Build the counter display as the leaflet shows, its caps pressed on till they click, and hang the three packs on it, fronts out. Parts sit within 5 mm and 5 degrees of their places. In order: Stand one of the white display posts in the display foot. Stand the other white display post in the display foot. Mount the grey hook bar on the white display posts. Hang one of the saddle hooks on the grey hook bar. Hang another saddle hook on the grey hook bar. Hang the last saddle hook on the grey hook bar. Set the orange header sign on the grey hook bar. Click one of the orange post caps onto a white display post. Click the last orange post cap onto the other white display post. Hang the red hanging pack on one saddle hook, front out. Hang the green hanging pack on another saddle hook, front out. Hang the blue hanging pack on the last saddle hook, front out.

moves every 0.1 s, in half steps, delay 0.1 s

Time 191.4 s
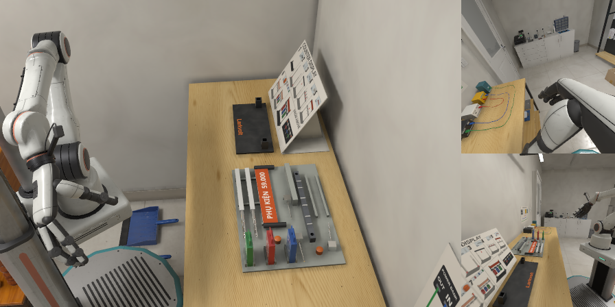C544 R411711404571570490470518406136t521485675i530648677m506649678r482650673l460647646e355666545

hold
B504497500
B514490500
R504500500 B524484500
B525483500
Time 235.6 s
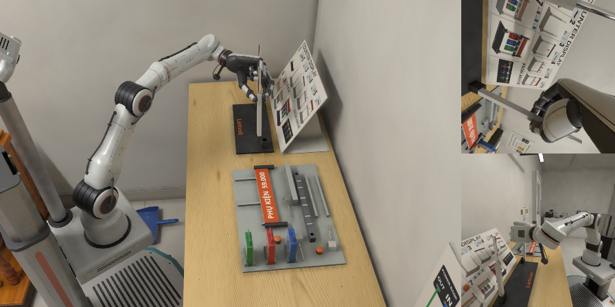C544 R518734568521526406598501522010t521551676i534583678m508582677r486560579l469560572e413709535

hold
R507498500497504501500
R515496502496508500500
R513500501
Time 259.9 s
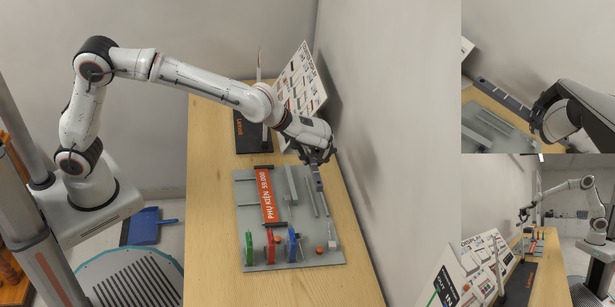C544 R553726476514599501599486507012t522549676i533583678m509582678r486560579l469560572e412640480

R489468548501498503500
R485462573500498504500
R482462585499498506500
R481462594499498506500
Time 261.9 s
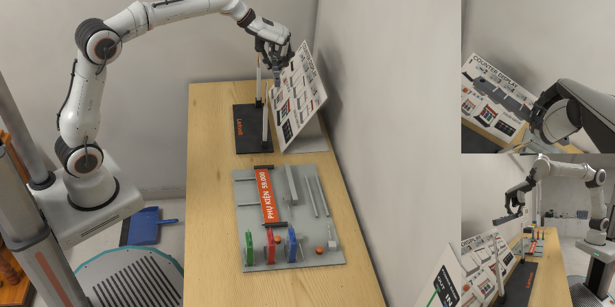C544 R529701574510599497599490504012t522549676i533583678m509582678r486560579l469560572e406640507

R461500570503498495500
R469510549
R479514530501500498500
R491510511
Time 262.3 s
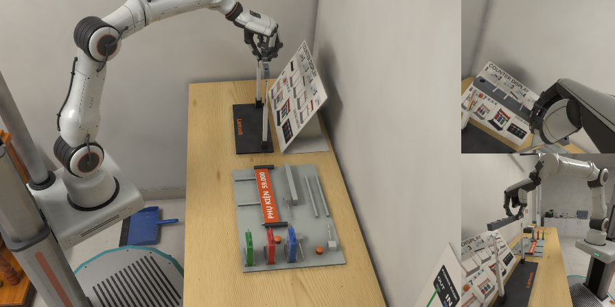C544 R523702586513599498599487505012t522549676i533583678m509582678r486560579l469560572e405641510

R496502502
Rm499488495r500501500
hold
hold
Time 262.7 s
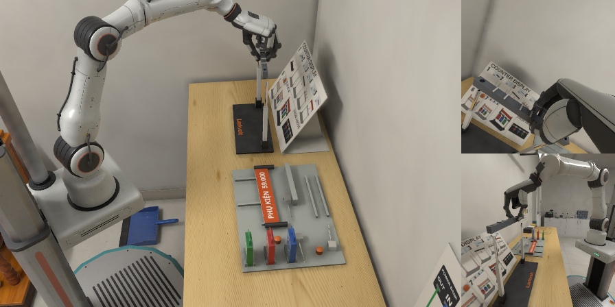C544 R522703587513599498599487505012t522549676i533583678m509582678r486561580l469559572e405641511

hold
hold
R500496493
hold
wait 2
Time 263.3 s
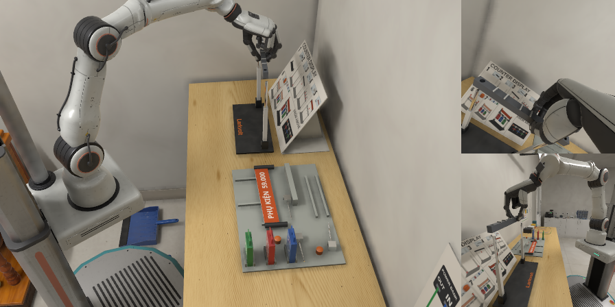C544 R522703587513599498599487505012t522549676i533583678m509582678r486561580l469559572e405641510

R502502497503498502500
R505508496507496504500
R504512493
R500510496503498502500
R499504497
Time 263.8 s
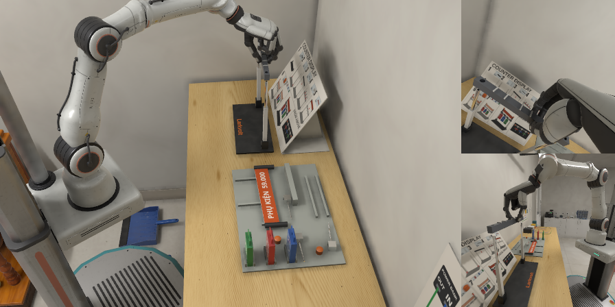C544 R523705586511599501599489506012t522549676i533583678m509582678r486561580l469559572e405641510

hold
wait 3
R498498499
R497504501
R497508501
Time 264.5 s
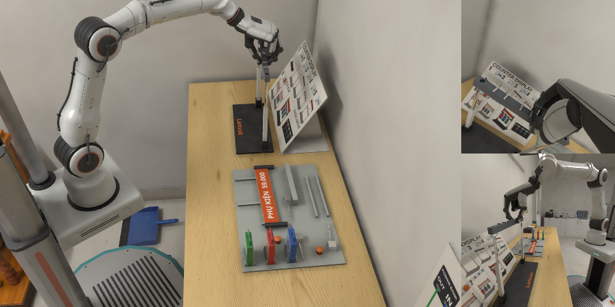C544 R523706586511599502599489506012t522549676i533583678m509582678r486561580l469559572e405641509

R497508501501498498500
R498508499
R498508496500500500500
R499508497
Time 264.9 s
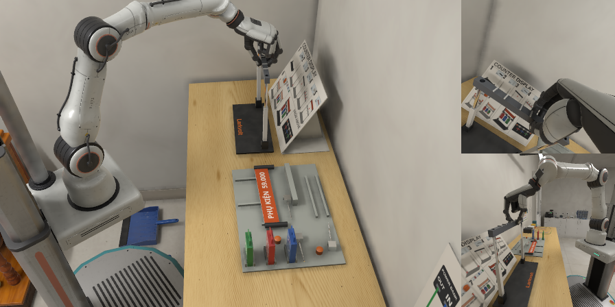C544 R523709587511599502599488507012t522549676i533583678m509582678r486561580l469559572e405641510

R498508499
R498506499
hold
hold
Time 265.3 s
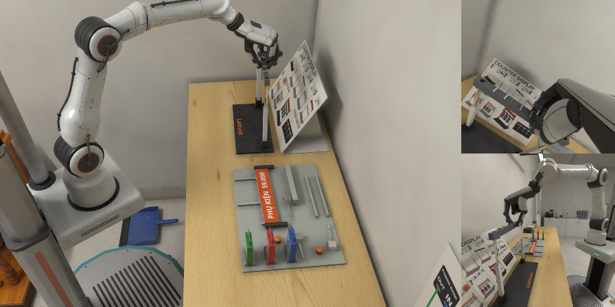C544 R523711587511599501599489507012t522549676i533583678m509582678r486561580l469559572e405641510

R498496496
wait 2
R499518497
R499540497
R498554499
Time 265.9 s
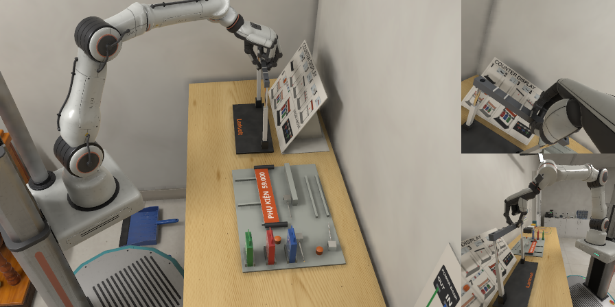C544 R523715587511599501599489507012t522549676i533583678m509582678r486561580l469559572e406641510

R498552499
R497554498
R498552496
R498550496
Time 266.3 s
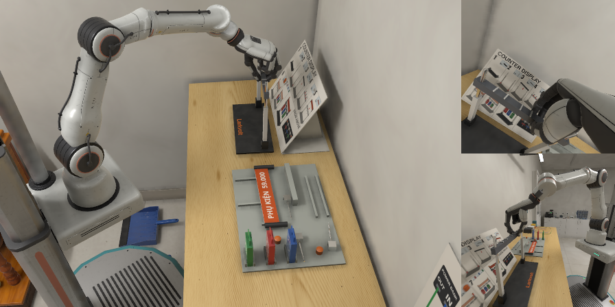C544 R522726587511599501599489507012t522549676i533583678m509582678r486561580l469559572e407642511

R499546497
R498532499
R498520499
R498508496
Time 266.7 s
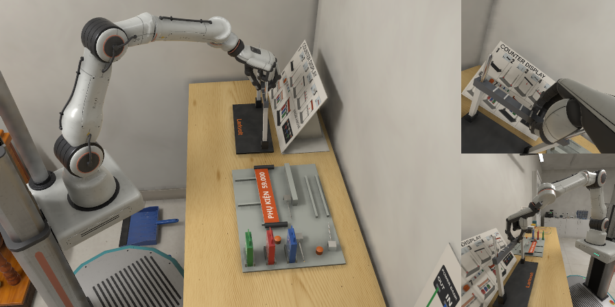C544 R522736587511599502599489507012t522549676i533583678m509582678r486561580l469559572e409643513

hold
hold
hold
R498498499500502500500t501514496i499493498m500494498
Rt500501500i500499500m500499500
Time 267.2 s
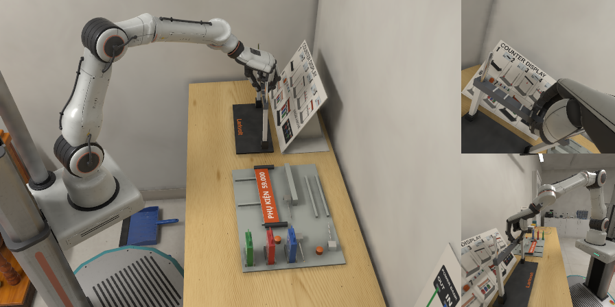C544 R522736587511599502599489507012t522549676i533583678m509582678r486561580l469559572e409643513

Rt500499500i500501500m500501500
Rt500499500i500502500m500502500
Rt500499500i500502500m500502500
Rt500498500i500503500m500503500
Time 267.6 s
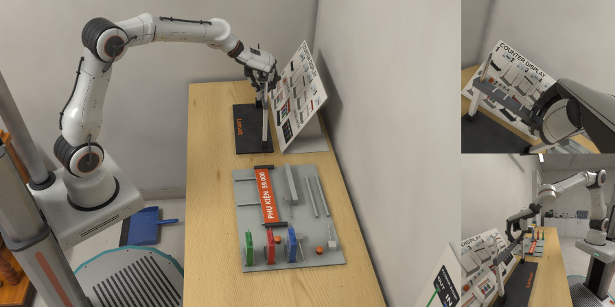C544 R522736587511599501599489506016t521546677i534584678m509584678r486561580l469559572e409643513

Rt500492500i500508500m500509500r500500504l501498504
Rt500493500i500508500r500499506l500498504
Rr500495507l501497508
Rr500497507l500499505
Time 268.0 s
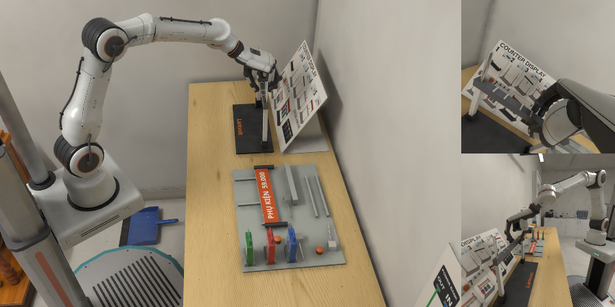C544 R522736587511599501599489506030t521540677i534592678m509592678r486560583l469558575e409643513

Rr500501505l501500504
Rr500501505l501500502
Rl501500502
Rl500500502
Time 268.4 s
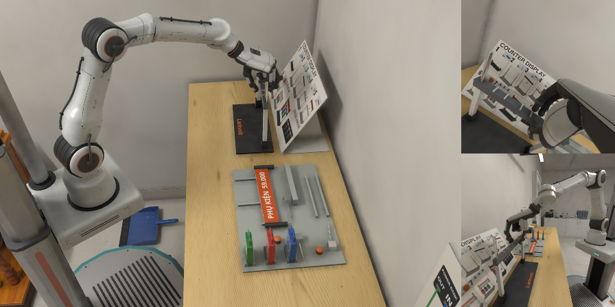C544 R522736587511599501599489506033t521539677i534594678m509594678r486558591l469556581e409643513

Rr500499501l500500502
hold
Rl501499501
R499486497
R499464497
R499446497
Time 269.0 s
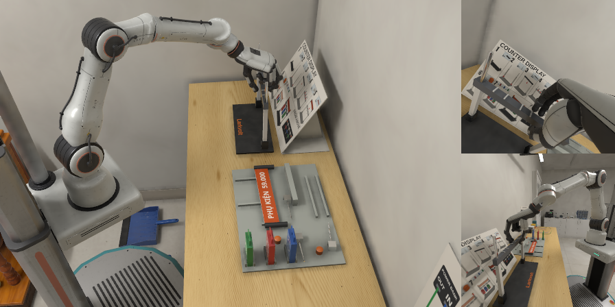C544 R522734587511599501599489506033t521539677i534594678m509594678r486557594l470555584e408643512

R497446498
R498460499
R498482499
hold
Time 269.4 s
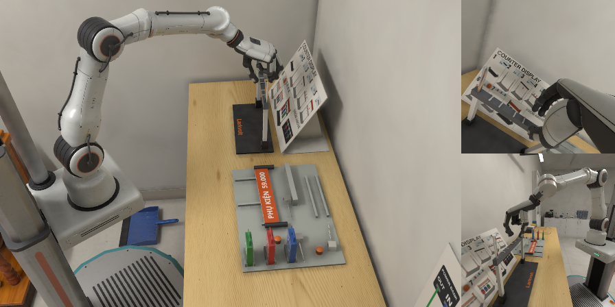C544 R522725587511599501599489506033t521539677i534594678m509594678r486557594l470555584e407642511

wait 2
Ri500501500
Rt500494501i499508502m499495496
Rt500478503i497525503m498478480
Rt500463502i493539501m499468453
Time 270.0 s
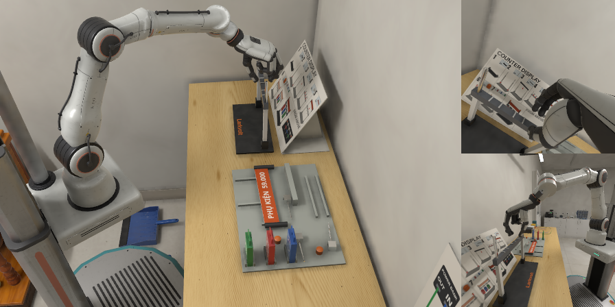C544 R522725587511599501599489506035t521538677i533597679m509592677r486557594l470555584e407642511

Rt501460499i490541497m501477440
Rt501471497i492524496m502492459
Rt500483496i495513496m501499482
Rm500500493
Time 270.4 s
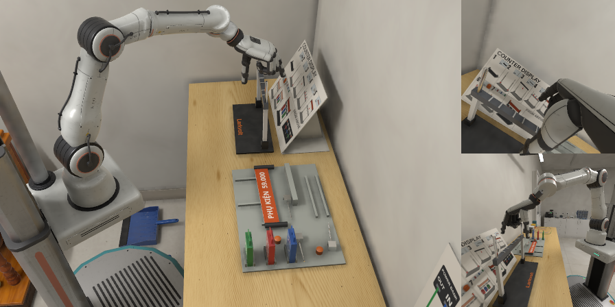C544 R522725587511599501599489506092t522490677i523645677m509561612r486557594l470555584e407642511

Rm500501494
Ri500501500
Rm500501499
hold
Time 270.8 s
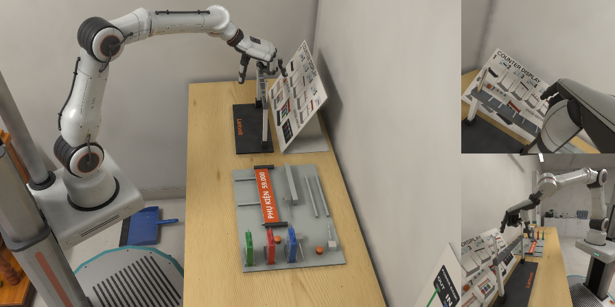C544 R522725587511599501599489506099t521485675i521649676m509561605r486557594l470555584e407642511

hold
R503478480499504502500t500508501i500497501
R508462458498510503500t500513501i500492502
R516458430497520505500t500516501i500489502
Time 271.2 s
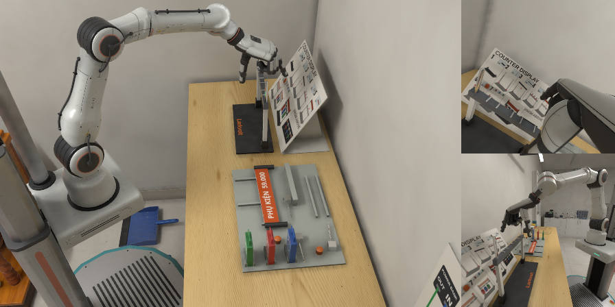C544 R523722584511599501599489504093t522490676i522647677m509562606r486557594l470555584e407642511

R521468409496526507500t500513500i500489500
R525478400496530507500t500513500i500489500
R524490397496532507500t500514500i500489500
R524498393496534507500t500515500i500487500
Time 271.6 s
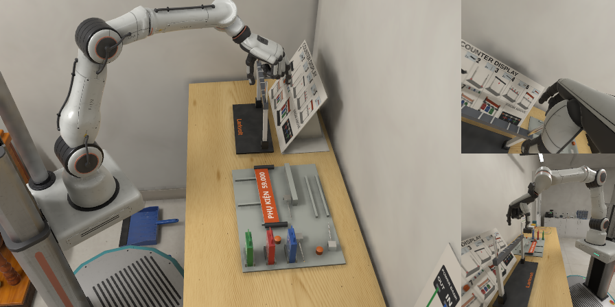C544 R527717565506600497599494485066t522509676i522631678m509562606r486557594l470555584e407640507

R524504393496534507500t500512500i500488500
R525510395499534506500t500510500i500488500
R526516398500534504500t500508500i500488500
R528522395501534503500t500508500i500488500
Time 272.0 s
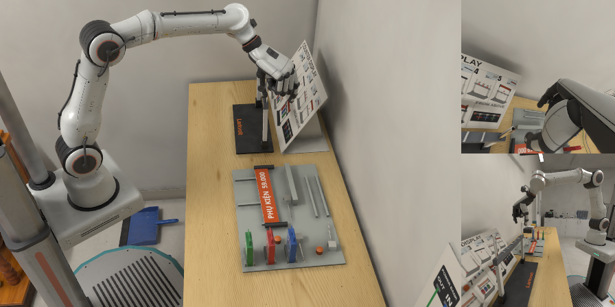C544 R533719540500600496591499458040t522525677i522612678m509562606r486557594l470555584e411641503

R528526398502534501500t500508500i500488500
R530530399503534499500t500509500i500488500
R531536401504534498500t500500499i500497500
R533540405505534496500t501510498i501488498m500500497r500501498l500500498
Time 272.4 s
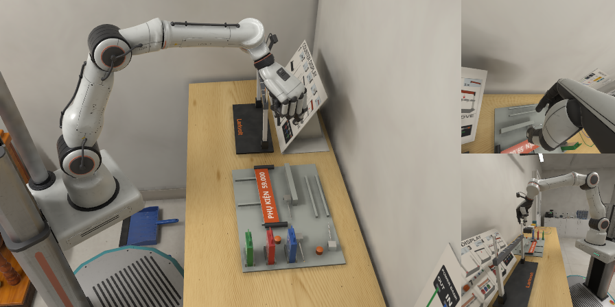C544 R540725519499600500577501436025t522534676i522599678m509562606r486557594l470555584e416643500

R534542408506532494500t500503500i500495500m500501500r499500500l500500501
R535546409504532493500t499501501i499497500m500500501r500500501l500500501
R537548410505532492500t499497501r500500501
R539548414506532490500t501510498i501489497m500500498r500501498l500500498
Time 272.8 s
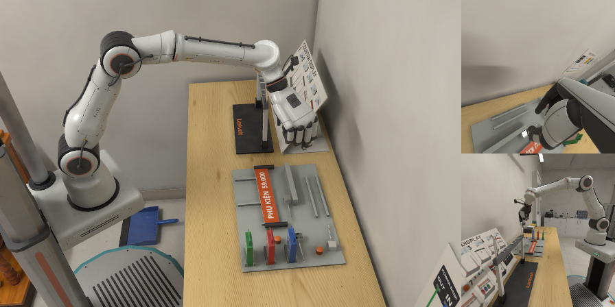C544 R549735499503600505560502420020t521536677i522594678m509562605r486557594l470555584e424647496

R536548416505530489500t500502500i499500500m499500500r499500500l501500500
R536548416505530489500t500504500i500497500m500500499r500500499l501500500
R537548414506532487500t499496501i499506501m500500502r500500501l500500501
R536548416504530486500m500500501
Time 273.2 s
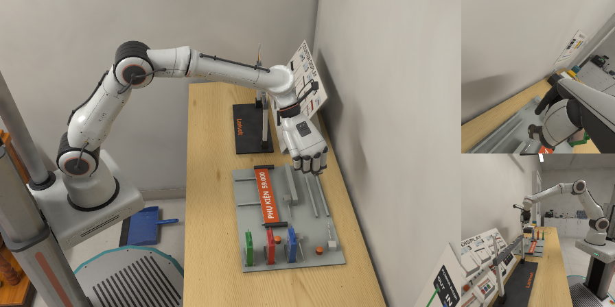C544 R557746481512599509540503408014t522541676i522591677m509562605r486557593l470555584e433653492

R532548414502532485500
R528546416501532487500
R528548414500532486500
R525550414500532486500
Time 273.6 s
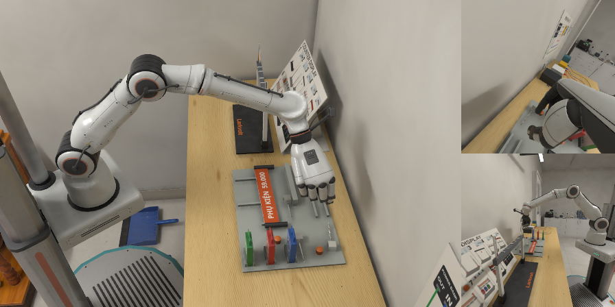C544 R565757462523597506517502402018t521539676i522594678m509562606r486557594l469555584e442660487

R519550416498532487500
R515550422496530488500m499500500
R511550436495524490500
R505544458495516492500i500501500
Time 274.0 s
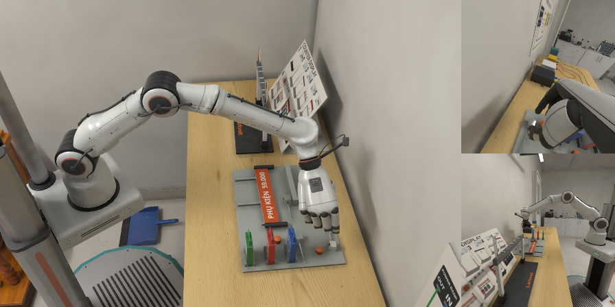C544 R569767447531595500498501400018t521539676i522594678m508562606r486557594l469555584e448668483

R499536478496508495500
R499516494i501500500
hold
R497498501m499500500
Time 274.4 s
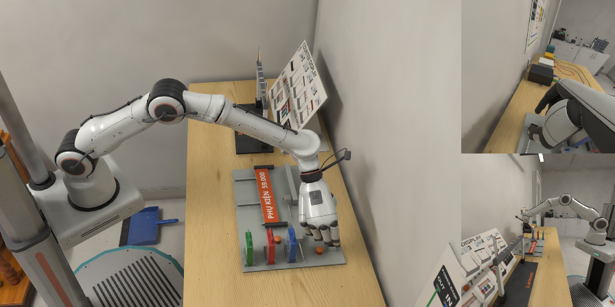C544 R570774442533594497493499400018t521538676i523594678m508562606r486557594l469555584e451673482

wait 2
Rm499500500
hold
Ri500501500
hold
Ri501501500
R496496502
R495496504i501500500m499500500
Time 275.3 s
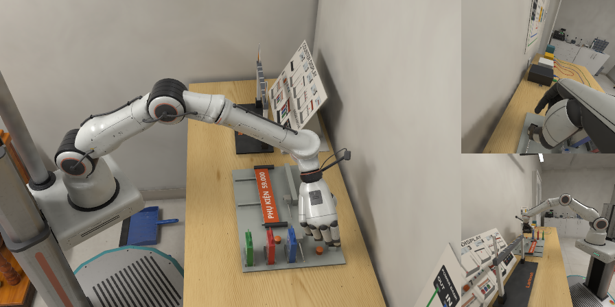C544 R570774442533594497493499400018t521538676i525594678m507562606r486557594l469555584e451673482

Ri500500501
hold
Ri499500500
hold
Rm499498502
Ri499500500m500502507
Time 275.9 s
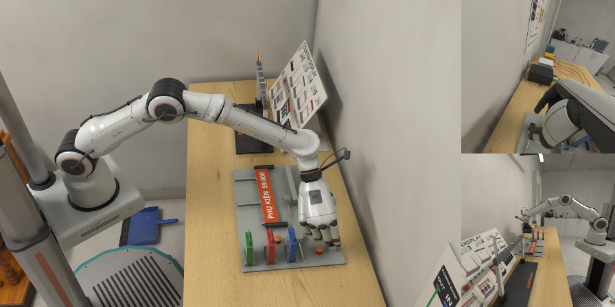C544 R570774443533594497493499400018t521538676i525594678m506562606r486557594l469555584e451673482

Ri498500500m500502507
Rm500501506
Rm500500504
Ri498499500m501499504
Rm501499504
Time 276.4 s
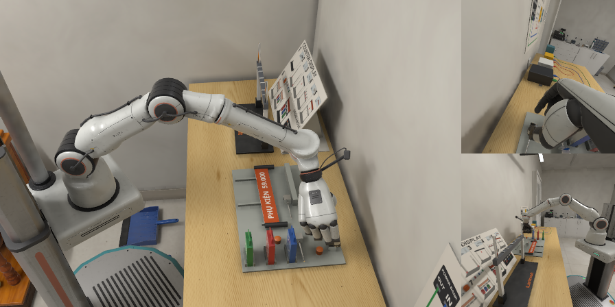C544 R570774443533594497493499400019t521538676i524595678m506562614r486557594l469555584e451673482

Rm501499504
Rm501500504
Ri499500500m501500504
Rm500499504
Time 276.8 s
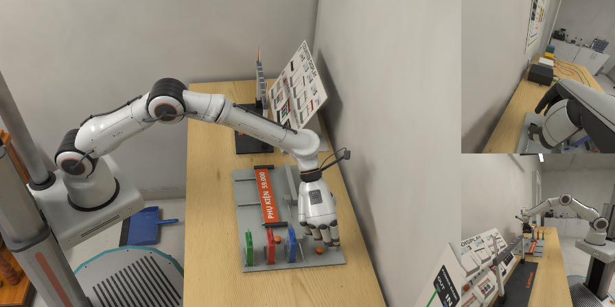C544 R570774443533594497493499400018t521538676i523595678m508560619r486557594l469555584e451673482

Rm500499504
Rm500499504
Rm501502487
hold
Rm500501489
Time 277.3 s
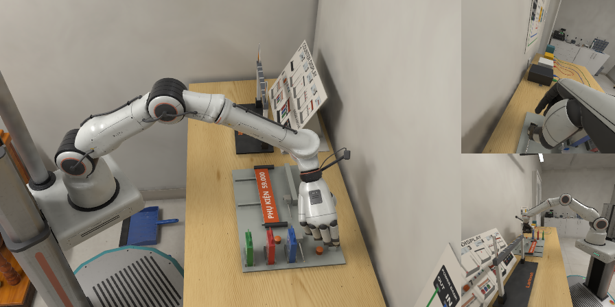C544 R570774443533594497493499400018t521538676i522595678m509561615r486557594l469555584e451673482

hold
Rm500499497
Rm500500497
hold
R497508501m500501498
